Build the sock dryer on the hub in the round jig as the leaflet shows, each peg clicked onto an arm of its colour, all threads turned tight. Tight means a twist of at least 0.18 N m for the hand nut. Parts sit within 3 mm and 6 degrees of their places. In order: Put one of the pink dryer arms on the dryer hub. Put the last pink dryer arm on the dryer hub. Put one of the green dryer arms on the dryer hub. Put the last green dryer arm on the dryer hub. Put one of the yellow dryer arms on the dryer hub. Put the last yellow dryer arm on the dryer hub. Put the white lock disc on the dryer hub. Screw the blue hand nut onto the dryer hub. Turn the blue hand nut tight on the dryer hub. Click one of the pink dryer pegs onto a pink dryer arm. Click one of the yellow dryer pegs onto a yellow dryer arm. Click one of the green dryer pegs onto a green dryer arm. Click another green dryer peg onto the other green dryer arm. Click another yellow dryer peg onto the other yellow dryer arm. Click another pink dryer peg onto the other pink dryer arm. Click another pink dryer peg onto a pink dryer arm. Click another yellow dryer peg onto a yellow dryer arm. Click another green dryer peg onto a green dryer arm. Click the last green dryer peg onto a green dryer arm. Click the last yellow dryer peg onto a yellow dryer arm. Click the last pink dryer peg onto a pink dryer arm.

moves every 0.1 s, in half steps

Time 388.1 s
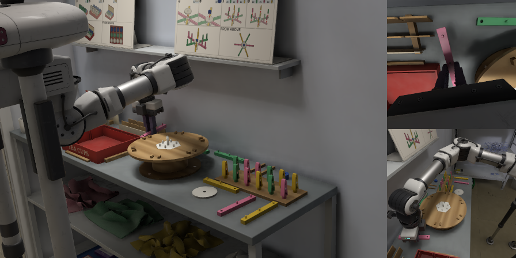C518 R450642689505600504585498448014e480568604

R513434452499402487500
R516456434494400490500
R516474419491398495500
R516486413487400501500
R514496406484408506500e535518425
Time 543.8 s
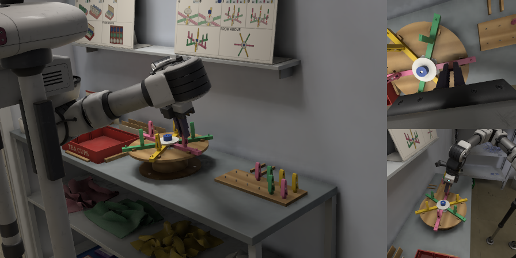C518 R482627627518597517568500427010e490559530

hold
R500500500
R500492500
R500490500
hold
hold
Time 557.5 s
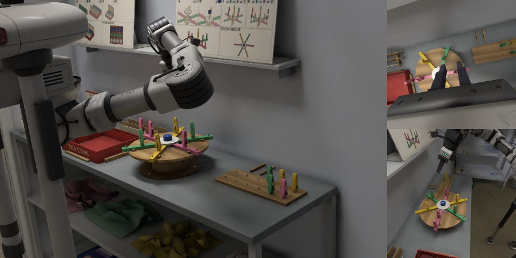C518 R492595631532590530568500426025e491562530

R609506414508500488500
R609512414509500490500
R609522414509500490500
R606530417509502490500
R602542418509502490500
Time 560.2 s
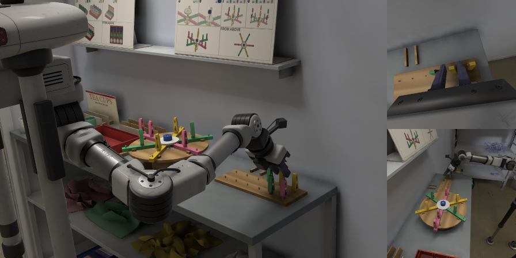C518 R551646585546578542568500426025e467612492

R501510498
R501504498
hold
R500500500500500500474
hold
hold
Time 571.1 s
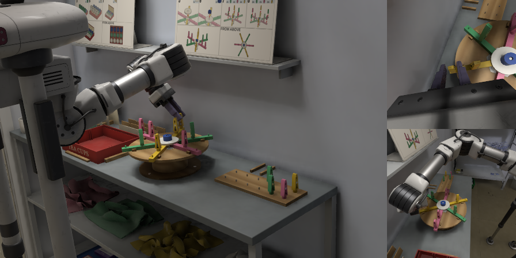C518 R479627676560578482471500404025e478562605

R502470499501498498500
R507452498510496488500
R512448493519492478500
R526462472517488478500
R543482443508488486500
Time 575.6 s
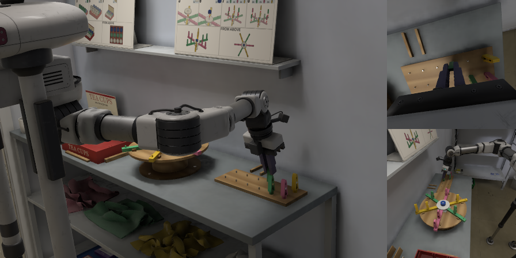C518 R543648592518597517568500426011e484583507

hold
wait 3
R500486500
R496466499
R483436501
R463416504498496499500
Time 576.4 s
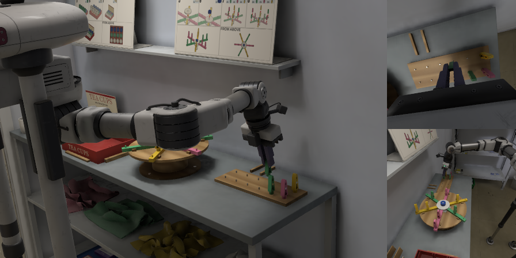C518 R541639592518597517568500426010e483579506

R435412511496488499500
R409420514494482500500
R391434519494474500500e481462484
R384446522494468500500e484468489
R378458526493464502500e490476493
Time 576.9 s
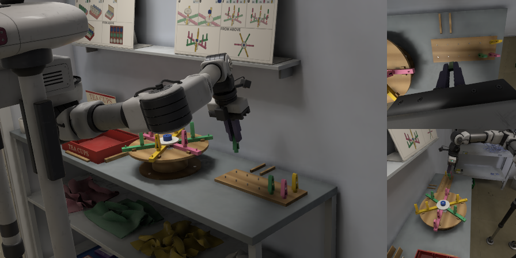C518 R517621596516597515581495442010e478568502

R375464530495460505500
R374472534496456505500
R375478538498454506500
R374484542500454506500
R375490546500454506500
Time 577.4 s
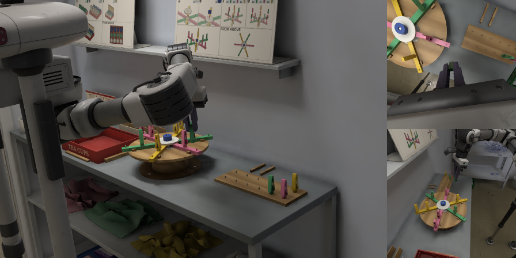C518 R485615605507598517597498476010e479564504

R376496551502454507500
R377500555505456505500
R378502559505458504500
R378506564505462504500
R383512569507470504500
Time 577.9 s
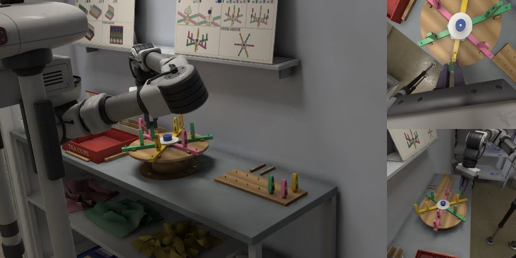C518 R454615619497598521599501512010e487562521

R390518573508478502500
R401522572504486501500
R413524567502492501500
R440522552502496499500e509490596
R466518534e507502558
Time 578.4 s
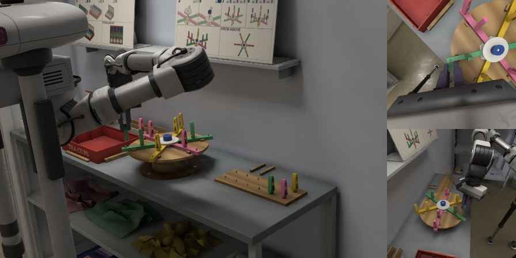C518 R434620635495597523598500521010e493557550

R485512517502498501500e503504526
R494506507
hold
hold
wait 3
R500506500
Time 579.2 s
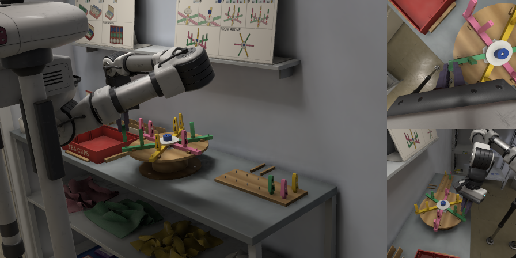C518 R432622636495597523598500522010e493558553

R499512498
R499516498
R501516498
R500514500
R500512500
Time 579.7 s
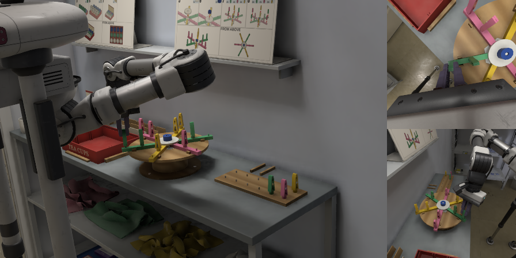C518 R432625636495597523598500522010e493559553

R500512500
R500516500
R500520500
R500520500
hold
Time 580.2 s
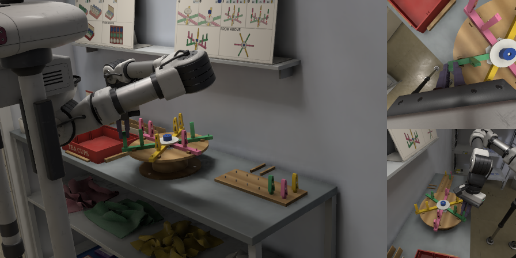C518 R432627636495597524598500522010e494560554

R500512500
hold
hold
R500502500
R500494500
R500492500
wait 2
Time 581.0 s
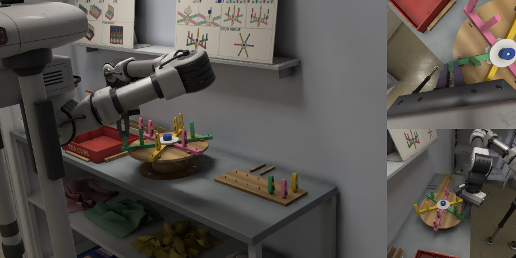C518 R432626636495597523598500522010e493559554

hold
hold
R500504500
R500508500500500500515
hold
R500502500
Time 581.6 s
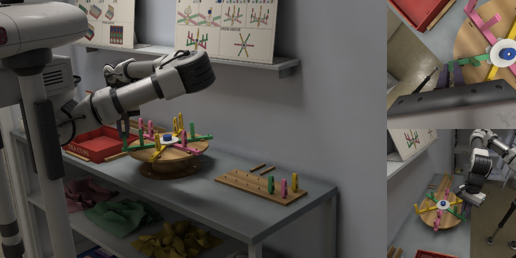C518 R432627636495597523598500522010e493560554

hold
hold
hold
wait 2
R500486500
R500466500
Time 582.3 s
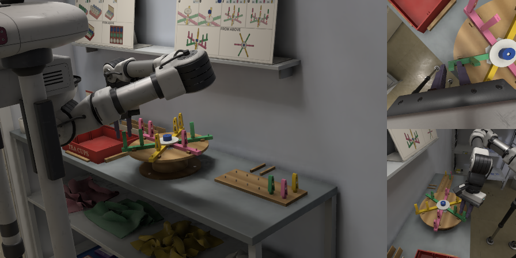C518 R432625636495597523598500522025e493559554

R505434495500502500500
R515410490502504499500
R539402478503512497500
R566408464504518495500
R591428451504524495500
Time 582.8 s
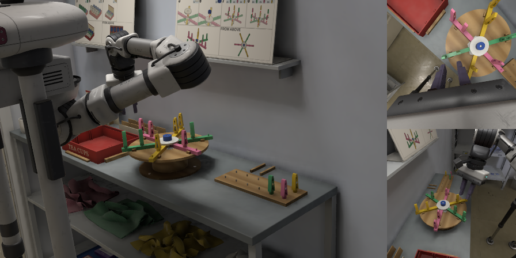C518 R442604631500596526599497513025e490553542

R603446442504526493500
R613464438506530493500
R615474437508532492500
R617484437508534492500
R617488437510534493500
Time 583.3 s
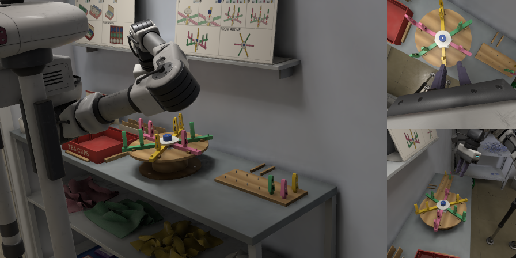C518 R467596617511594531599492488025e483558513

R618494435512536493500
R618500435514536494500e458548420
R618508435514536494500e459550430
R617516437515534492500e461552439
R613524438517534492500
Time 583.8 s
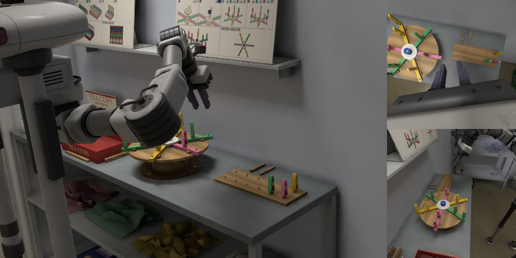C518 R500597599528589537589490455025e472570493

R610532439516532494500
R608546441518530495500
R605556442518528495500
R600568447518526497500
R593576451516524496500
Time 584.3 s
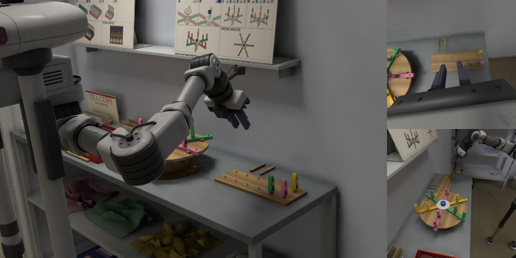C518 R526611584541581541575497434025e464587484

R583590455513520497500
R574596458511516497500
R559600467507510498500
R544596477
R524574488
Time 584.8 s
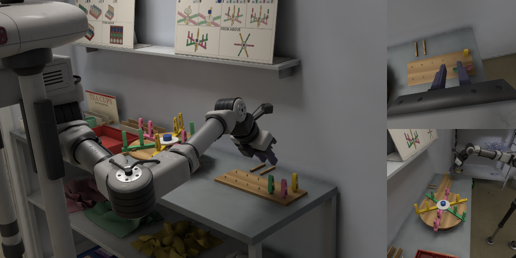C518 R542634576546578543568500427025e458604482

R512548495
R502524499
R500512500
hold
hold
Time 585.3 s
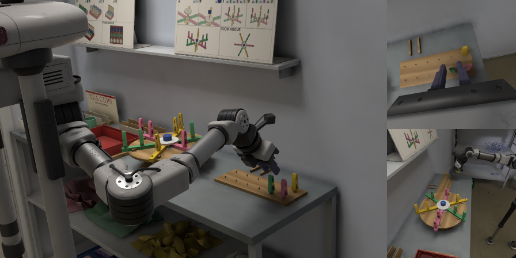C518 R542639575546578543568500427025e457608483

hold
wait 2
R499510502
R499520504
R499530504
R501534502
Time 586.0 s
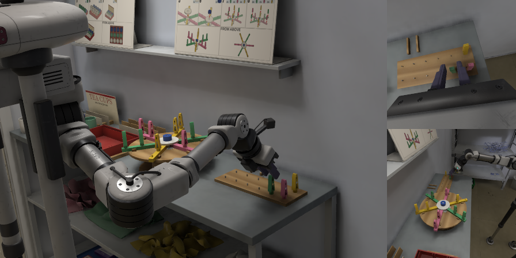C518 R542643576546578543568500427025e457610483

R499530502
R500522500
hold
hold
R500500500
R500500500500502500474
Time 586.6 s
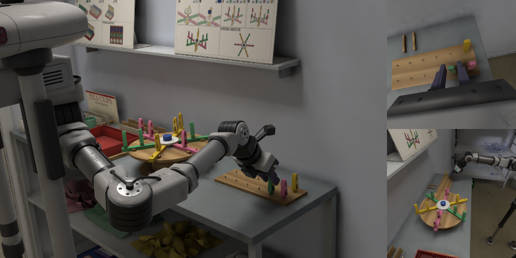C518 R542647576546578543568500427025e456612483

hold
hold
hold
hold
hold
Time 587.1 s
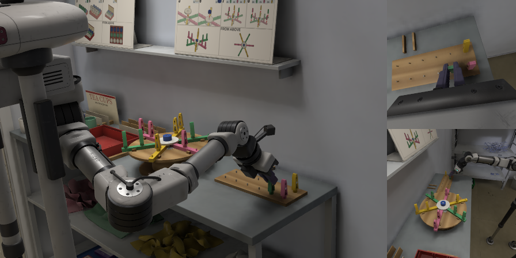C518 R542647576547578542567500426010e456612483

hold
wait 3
R500486500
R498466501500498500500
R489440516498490499500
R476426533498478501500
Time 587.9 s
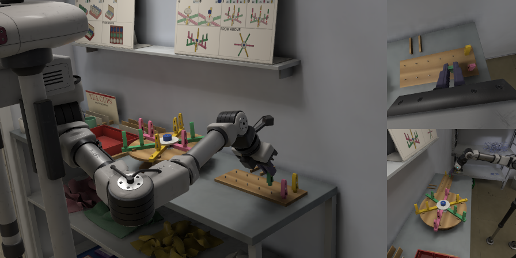C518 R541639578545578544571499429010e458609483

R455434564499466504500
R439454591500456506500
R432474612504448507500
R432484616506446508500
R436492617509444507500
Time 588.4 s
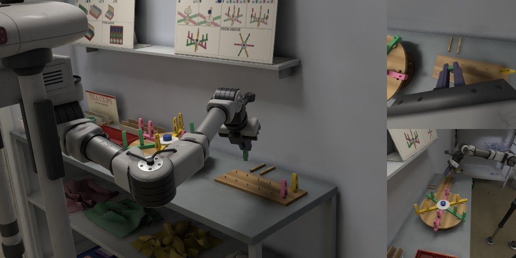C518 R525630602519579559593505463010e469603490

R439494616509442505500
R440492618510444503500
R442490619508448500500
R444488619502454492500
R447484616499462487500e556488597
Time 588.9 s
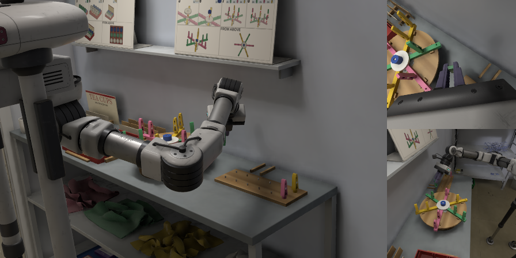C518 R510627633491576564600504509010e484604510

R447478610497470487500
R450474596496480493500
R462478568497488497500
R476488541
R488496520
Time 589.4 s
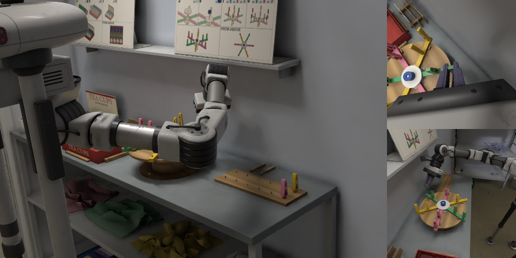C518 R501623651486578561598500522010e493599529

R493500509
hold
hold
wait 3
R499502502
R498502506
